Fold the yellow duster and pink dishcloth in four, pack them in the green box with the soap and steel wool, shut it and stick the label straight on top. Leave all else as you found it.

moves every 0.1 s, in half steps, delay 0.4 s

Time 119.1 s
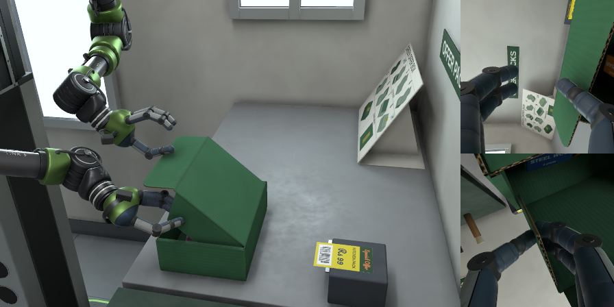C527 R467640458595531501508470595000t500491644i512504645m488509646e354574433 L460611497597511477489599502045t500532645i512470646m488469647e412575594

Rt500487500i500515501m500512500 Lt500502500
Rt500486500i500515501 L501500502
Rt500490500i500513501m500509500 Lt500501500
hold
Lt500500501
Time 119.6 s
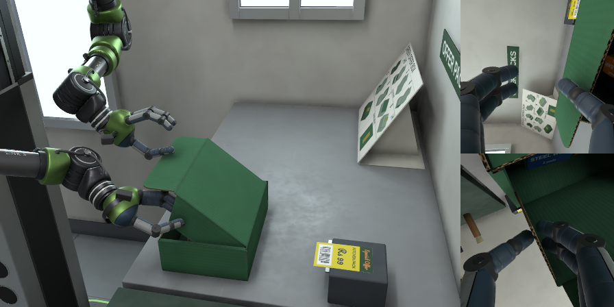C527 R467640458595530501508469595011t500485645i512511646m488515647e354574433 L460612497597511477489599502047t500533645i512470646m488469647e412575594

hold
R496498500
R478492500
R457486496498500501500 Lt500501500
R435482473493504503500
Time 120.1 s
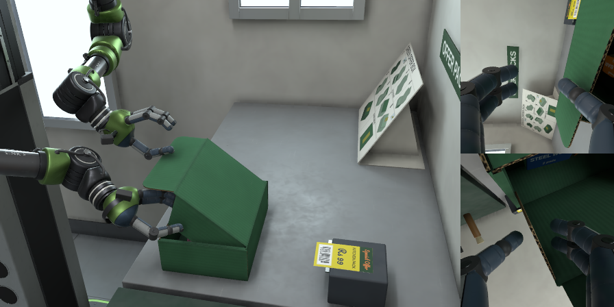C527 R467640458595530501508469595032t500475645i512523647m488524647e354574433 L460612497597511477489599502046t500532646i512470646m488469647e412575594

R427482444485508506500
R446488408474514515500
R481492389467516525500
R529488393462514540500
R566478409462506555500 L501500502499500498500
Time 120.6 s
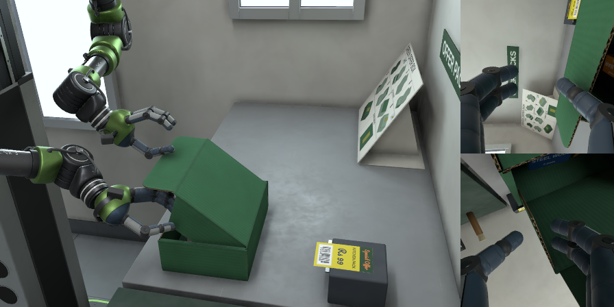C527 R458638455595532499510473596032t500475645i512524647m488524647e350570426 L460612497597511477489599502045t500531646i512470646m488469647e412575594

R603474435464490559500 L496498500499500492500
R631476456468474557500 L490496498497498484500t500502499
R646486475472462551500 L486494497496498476500
R654494494474454548500 L483494496495498472500
R650502515478450542500 L483494496492498471500
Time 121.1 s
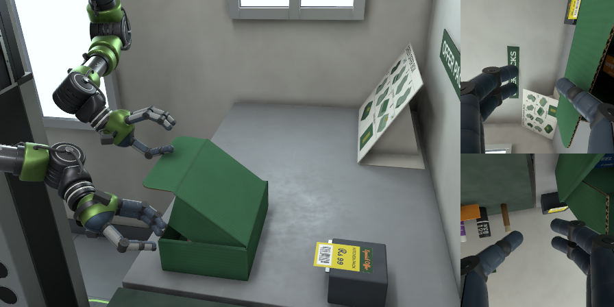C527 R463635435582555483519501598032t500475645i512524647m488524647e343571445 L460611497597510477490599502045t500531646i512470646m488469647e412575594

R647506536482446536500 L484496498492500471500
R640512554485444532500 L486498502493500473500t500501501
R635516567486444530500 L486500504495500472500
R624518582488442529500 L486500504495500474500
R612522596491440530500 L488500503494500474500
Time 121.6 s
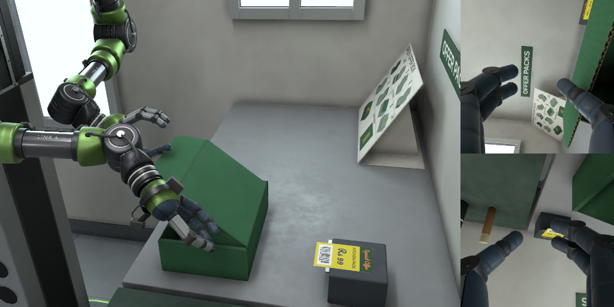C527 R493635435563577495484519597032t500475645i512524647m488524647e370580453 L457610496597491478509600499045t500532645i512470646m488469647e416576591

R597524607493436529500 L488500503494500476500
R584528612493434531500 L488502503494500476500
R562532615496430532500 L488502503496500480500
R539534614499428533500 L490502502497500482500
R520536598500434530500 L492500501496500484500
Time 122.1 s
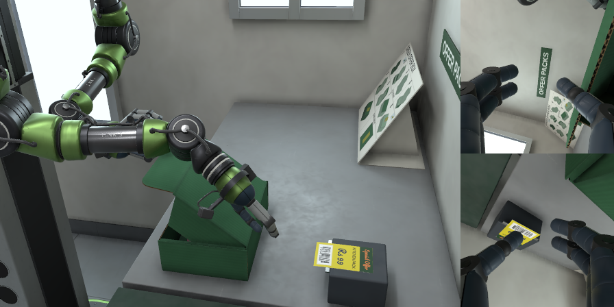C527 R518640452544589511443519580032t500475645i512524647m488524647e399580455 L454609497594473479527596494045t500532646i512470646m488469647e418577587

R509536579499446524500 L492500501496500486500
R498542557500464515500 L494502500498500490500
R491548541501480508500 L494502500499500492500
R487550527 L496500500500500494500
R487548516 L496500500500500494500t500502500
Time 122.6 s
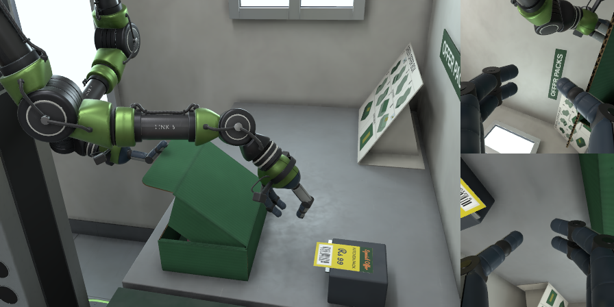C527 R527647472517596522412505547032t500475645i512524647m488524647e419574458 L453609497590461480538592492045t500531646i512470646m488469647e418578584

R491534510
hold
hold
L498500501
hold
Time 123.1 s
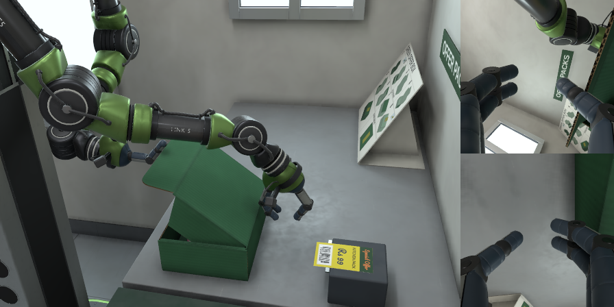C527 R525657480509597524407500536032t500475645i512524647m488524647e424572460 L452610497588456480543590491045t500532645i512470646m488469647e417578583

hold
R487500501500502500500 L504500500498500496500
R481500501 L511502500497502493500
R481502501500504500500 L514510498
R487500501 L513522499
L508536499500500500500
Ri500506501 L506548500501500502500t500505501
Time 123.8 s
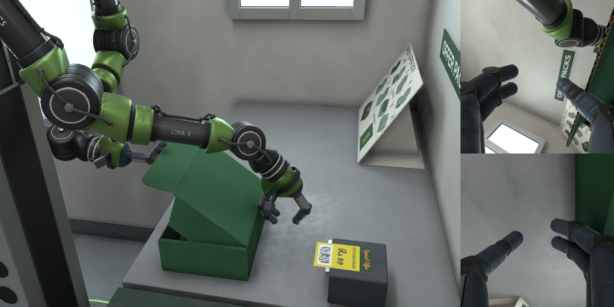C527 R524658480510597524407500537032t500475645i512524647m488524647e423572460 L453610498587455480544589490045t500532645i512470646m488469647e417578583

Ri500508501 L508556499501500508500t500507501
Ri500509501 L512558497503500512500
Ri500510501 L517558495503500518500t500509501
Ri500511501 L520556496504500520500t500508501
R493502499502500499500 L522552495504500520500t500507501
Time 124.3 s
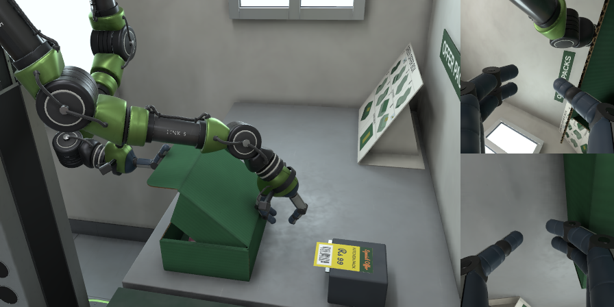C527 R523658480510597524407500538029t500475645i512518646m488524647e422573460 L454615497586454480545589489041t500528645i512470646m488469647e415579580

Ri500510501 L519542494505500517500
L514528496
R496500500500500500500i500508501 Lt500504501
hold
Lt500504501
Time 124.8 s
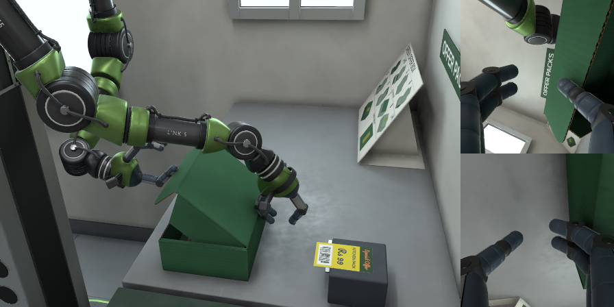C527 R523658480510597524407500538032t500475645i512523646m488524647e422573460 L458627496591465479534594492046t500533646i512470646m488469647e414579578

Ri500507501 Lt500504501
hold
L504498498501500508500
Ri500506501 L514496496506500524500t500504500
L524496494509500542500
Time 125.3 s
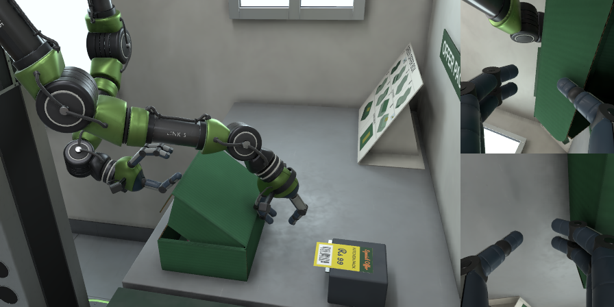C527 R523658480510596525407500538033t500475645i512525647m488524647e422573460 L460630496593469478530595493045t500532646i512470646m488469647e413579578

L531494491514500559500t500504500
Ri500505501 L534494492516500569500
L534494492517500575500
Ri500504501 L533496490517500577500
L532500489516500580500t500505501
L531502487516502580500
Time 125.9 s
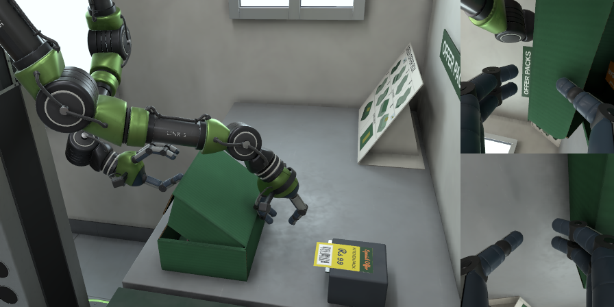C527 R523658480510596525407500538033t500475645i512525647m488524647e422573460 L464630495597494478506600499044t500531645i512470646m488469647e411578586

Ri500504500 L529506488516502578500
L528514490516502574500t500501500i500500501
Ri500513501 L530520489515502565500t500494499i500503501m500504500
Ri500510501 L522520491511500558500t500491498i500505499m500505499
L513522495511500552500t500491498m500506499
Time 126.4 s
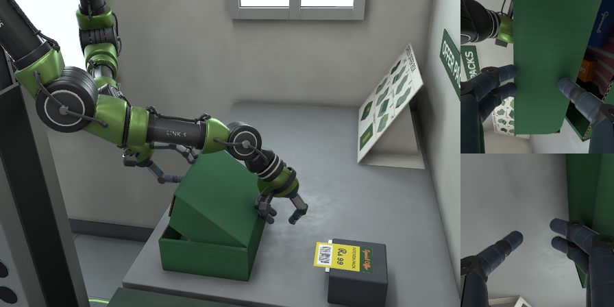C527 R524658480510596525407500537029t500475645i512517646m488524647e423572460 L470631494583552481449585512050t500536646i512469646m488468646e402578582

L507524497511500547500t500494499i500504499m500504499
L504526498510500546500
L496534500508500529500i500502500m500503500
L486544504502500504500
L468550507497500488500
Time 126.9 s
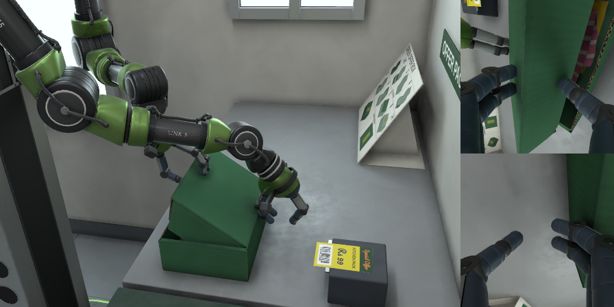C527 R524658480509596525407499538032t500475645i512524647m488524647e422573460 L473636493557581486421559518045t500533645i512470646m488470646e406581566

L451548512499502492500m500502501
L445544514502500504500
L454544510503500512500m500505499
Ri500500501 L468544507503500512500t500495499i500505499
Ri500498500 L478542505503500512500t500503501i500499501m500499500
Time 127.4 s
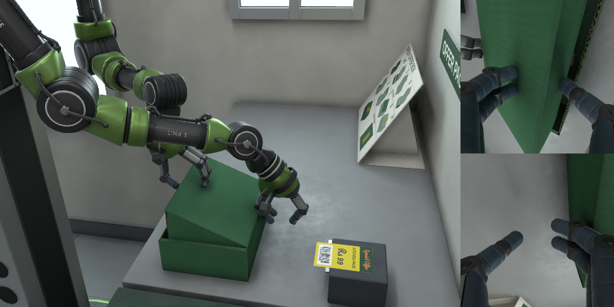C527 R524658480510596525407500538033t500475645i512525647m488524647e422573460 L471644493549587489415550519047t500533645i512470646m488470646e407581566

Ri500497500 L486534504502500510500
Ri500495499
Li500499500
hold
hold
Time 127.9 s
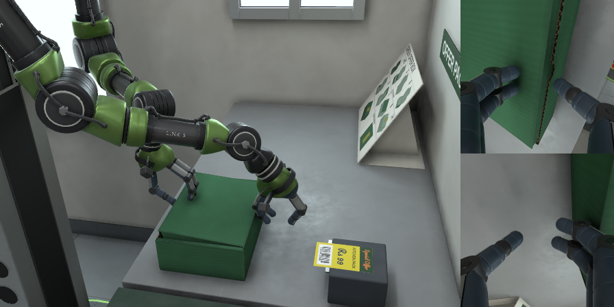C527 R523659480510596525407500538034t500475645i512528648m488524647e422573460 L463653495542590490412544520043t500530645i512470647m488470646e406581567

R499478498t500503501i500495500m500496500 L497492503i500501500m500501500
R502452495t500504501i500494500m500495500 L495482504
R500418485t500504500i500494500m500495500 L492468508
R490398472500504500500t500505500i500494500m500495500 L491456510i500501500
R465406443500512500500t500506500i500494500m500495500 L488444514499500498500
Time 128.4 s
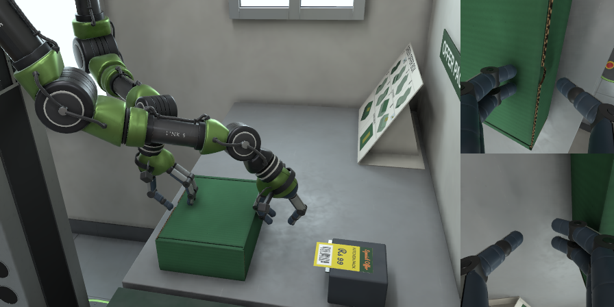C527 R523657480510596524407500538030t500476645i512523647m488522647e421573460 L462654495541591490412542520046t500532646i512468647m488469647e406581567

R438432415500524500500i500494500m500495500 L492434512500502494500
R418458393500530500500t500505500i500494500m500495500 L506432504497502484500
R408472385500534500500t500506500i500494500m500495500 L522432495495502472500
R405478382498534501500t500506500i500494500m500495500 L534434488493502462500
R405482382499534503500t500506500i500494500m500495500 L537432484491504458500
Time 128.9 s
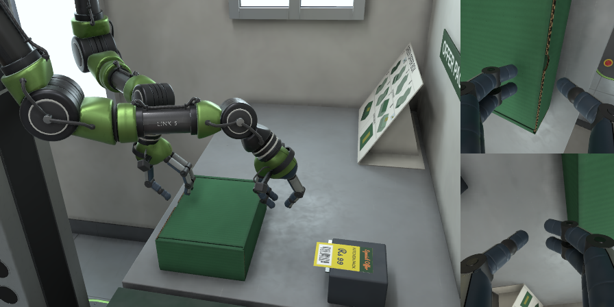C527 R518640470512596524411500545014t500483646i512514647m488515647e411577457 L461644498542590490412544521045t500532646i512469647m488469647e404580570

R405482382499534503500t500506500i500494500m500495500 L535430485491504458500
R405484382498534501500t500506500m500495500 L533428486489504459500
R405482384498534501500t500503499i500497499m500498499 L527430487490504461500
R405482384498534501500t500510495i500491496m500492497 L521436489490504465500
R410482388498532501500t500515492i500488494m500488495 L518442490492504471500
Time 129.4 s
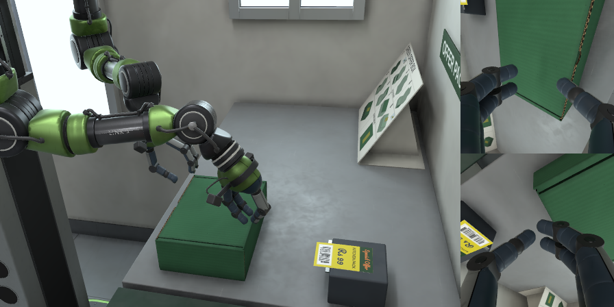C527 R499636445517596520424500565000t500492646i512506647m488508647e392581453 L469630495564576484427566519045t500532646i512469647m488469647e402580574

R415484395498530501500t500519489i500485492m500485493 L514450492493502477500
R430488417500524500500t500511494i500490495m500491496 L510462494495502483500
R448492437498518501500t500504499i500496498m500497499 L507472495496500486500
R469496463498512501500t500499501i500500499m500501501
R484498483t500499500i500500499m500501500 L500490500498500494500
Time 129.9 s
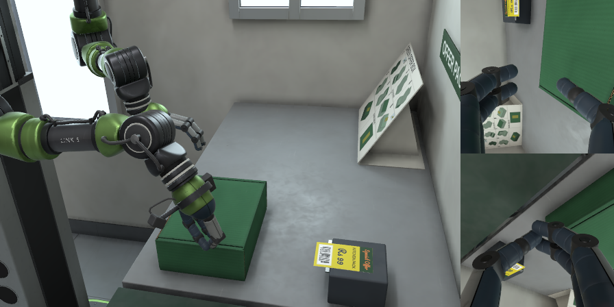C527 R481632422521596516441500580000t500498643i512502646m488503645e378581456 L473617492578559478443581516045t500532646i512469647m488469647e402579578

Ri500499500m500501500
R497498499
Rm500499500
L498500501
B503497500
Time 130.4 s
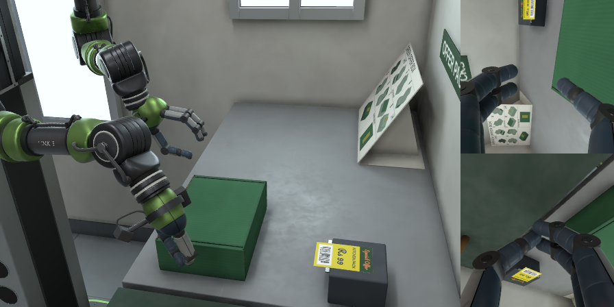C527 R475632416522597514446500584000t500496644i512504646m488505646e375580458 L474614492581555477447584515045t500532646i512469647m488469647e402579579

B513489500
B524480500
B530476500
B527478500
B517486500
hold
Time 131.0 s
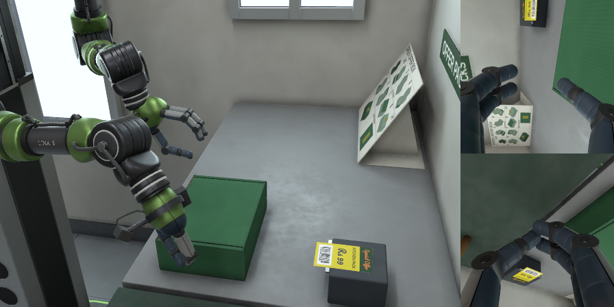C527 R477630414522597513446501584000t500495644i512503646m488504646e378580452 L476614490581554476448584514045t500532646i512469647m488469647e405579574

hold
hold
hold
hold
hold
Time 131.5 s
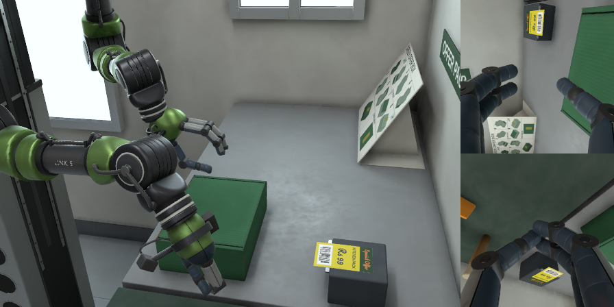C527 R486633401521597514446500584000t500495644i512503646m488504646e384580445 L485615477580555477447583516045t500532646i512469647m488469647e411578567

L507502491
hold
hold
hold
hold
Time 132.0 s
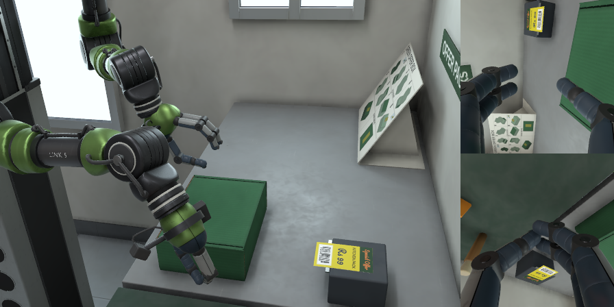C527 R485632403522597514446500584000t500495644i512503646m488504646e384580445 L484614478580555477447584515045t500532646i512469647m488469647e411579567

hold
L503502497
R497500503 L514512487499500498500
R493500509 L527526478498498496500
R487500516t500502500i500498499 L552546463500498494500
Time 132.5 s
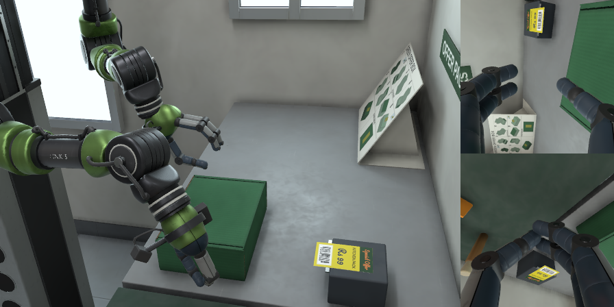C527 R485631403522597513446501584000t500495644i512503646m488504646e384580445 L484614479581554477448584515045t500532646i512469647m488469647e411579567

R483500522 L572560450500496494500
R480500526 L591568438
R481500527 L601570431500496500500
R480500526t500501499i500499499 L609568428502498504500
R480500526 L611566429503498507500
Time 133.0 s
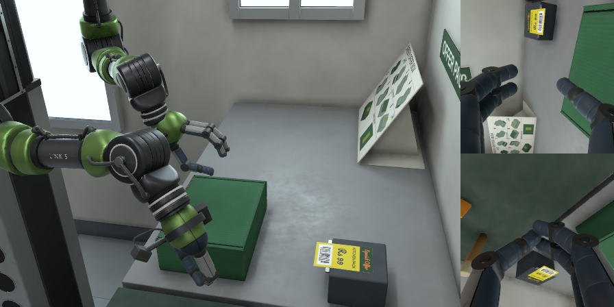C527 R484632405522597513446501584000t500496645i512503646m488504646e382580445 L491620474582552478450585514045t500532646i512469647m488469647e414580560

R479500528 L609568430501500508500
R479498528 L604572432501500508500
R477498529 L590582436500502504500
R479498526 L574586443498504501500
R481498523 L551578457
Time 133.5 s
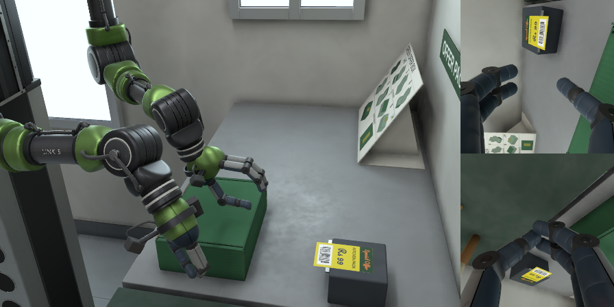C527 R480632410522597513446501584000t500496644i512504646m488504646e377579447 L511634460582553480448584514045t500532646i512469647m488469647e427580538

R485498517 L531562472497506499500
R489498511 L513538486
hold
L499504498
Ri500498499
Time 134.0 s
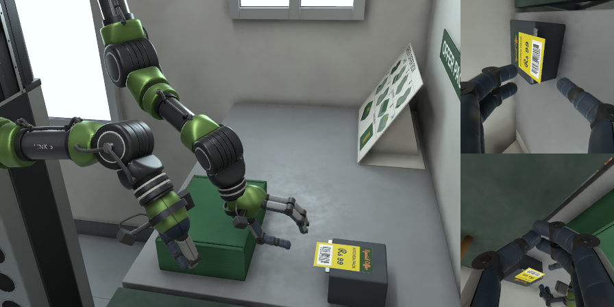C527 R476632415522597513446501584000t500496644i512504646m488504646e372578447 L528651448581555478447584514045t500532646i512469647m488469647e442574520

hold
hold
L511506500500498500500t500495500i500505500m500505500
Rt500502500 L523512499500494500500
L534514499500492500500t500495500i500505500m500505500
